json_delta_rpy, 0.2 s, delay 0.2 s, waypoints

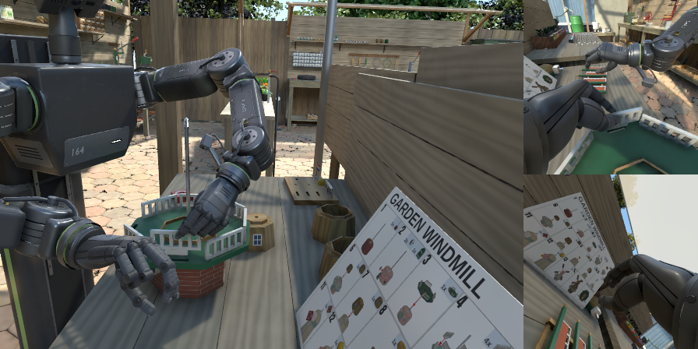R 538 -325 168, 72 -22 -66, 70 22 68, 23, tips 13 22 104, 20 57 106, 6 57 106, -8 34 56, -18 33 50. L 460 -159 168, -58 -28 -76, -43 90 0, 0, tips 13 -33 104, 14 -46 105, 5 -37 53, -8 -35 48, -18 -34 44. Base. Camera 795 -638 462, -35 88 -31, 92 38 4

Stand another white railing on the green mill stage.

{"right": {"position": {"x": 0.1, "y": -0.4, "z": -0.2}, "rotation": {"roll": 0.0, "pitch": -0.3, "yaw": 0.4}, "grip": 0.29, "thumb": {"thumb_x": 0.0, "thumb_y": 0.1, "thumb_z": 0.0}, "index": {"index_x": -0.1, "index_y": 0.5, "index_z": 0.0}, "ring": {"ring_x": 0.0, "ring_y": 0.0, "ring_z": 0.1}, "little": {"little_x": 0.5, "little_y": 0.3, "little_z": -0.8}}, "left": {"position": {"x": 0.8, "y": 0.3, "z": -8.0}, "rotation": {"roll": 0.0, "pitch": -0.1, "yaw": 0.3}, "thumb": {"thumb_x": 0.8, "thumb_y": -11.3, "thumb_z": -4.0}, "index": {"index_x": 1.7, "index_y": 10.1, "index_z": -4.0}, "middle": {"middle_x": -0.1, "middle_y": 0.1, "middle_z": 1.2}, "ring": {"ring_x": -0.1, "ring_y": -0.1, "ring_z": -0.3}, "little": {"little_x": 0.3, "little_y": 0.0, "little_z": 0.0}}, "base": {"forward": 0.1, "left": -0.1, "turn_left": 0.0}}
